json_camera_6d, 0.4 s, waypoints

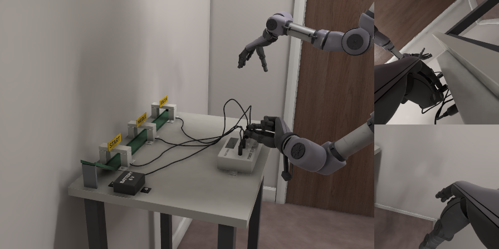R 277 -243 1749, 0 93 37, -81 -22 54, 96, tips 15 -12 123, 26 105 124, 5 106 125, -16 106 122, -40 102 103. L 187 21 1241, -87 -19 45, -49 32 -81, 6, tips 15 -36 124, 21 -59 125, 5 -55 125, -12 -42 56, -28 -39 51. Base. Camera 556, 0 -93 -37
{"right": {"position": [0.277, -0.243, 1.749], "rotation": [-0.581, 0.300, -0.757, -0.814, -0.217, 0.539], "gripper": 0.096, "thumb": [0.015, -0.012, 0.123], "index": [0.026, 0.105, 0.124], "middle": [0.005, 0.106, 0.125], "ring": [-0.016, 0.106, 0.122], "little": [-0.040, 0.102, 0.103]}, "left": {"position": [0.187, 0.021, 1.241], "rotation": [-0.011, 0.929, 0.370, -0.493, 0.317, -0.811], "gripper": 0.006, "thumb": [0.015, -0.036, 0.124], "index": [0.021, -0.059, 0.125], "middle": [0.005, -0.055, 0.125], "ring": [-0.012, -0.042, 0.056], "little": [-0.028, -0.039, 0.051]}, "base": [0.000, 0.000, 0.000]}

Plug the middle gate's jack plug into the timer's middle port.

{"right": {"position": [0.278, -0.243, 1.749], "rotation": [-0.581, 0.300, -0.757, -0.814, -0.216, 0.539], "gripper": 0.096, "thumb": [0.015, -0.012, 0.123], "index": [0.026, 0.105, 0.124], "middle": [0.005, 0.106, 0.125], "ring": [-0.016, 0.106, 0.122], "little": [-0.040, 0.102, 0.103]}, "left": {"position": [0.187, 0.025, 1.241], "rotation": [-0.010, 0.930, 0.369, -0.492, 0.316, -0.811], "gripper": 0.000, "thumb": [0.017, -0.056, 0.116], "index": [0.020, -0.049, 0.121], "middle": [0.005, -0.046, 0.121], "ring": [-0.012, -0.042, 0.056], "little": [-0.027, -0.039, 0.051]}, "base": [0.000, 0.000, 0.000]}
